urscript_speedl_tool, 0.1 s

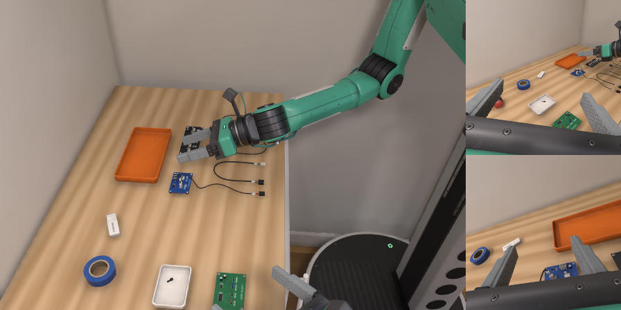R -111 648 728, -94 33 -4, 3 21 98, 76. L 26 542 300, -67 17 72, 74 23 64, 110. Camera 1665, 0 68 74, 100 0 0

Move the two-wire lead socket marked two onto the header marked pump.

speedl(in_tool([-0.083, -0.043, 0.034, -0.34, -0.48, -0.32]), a=5) # right
rq_move(79) # right
speedl(in_tool([0.000, 0.000, 0.001, 0.00, 0.00, 0.00]), a=5) # left
rq_move(0) # left
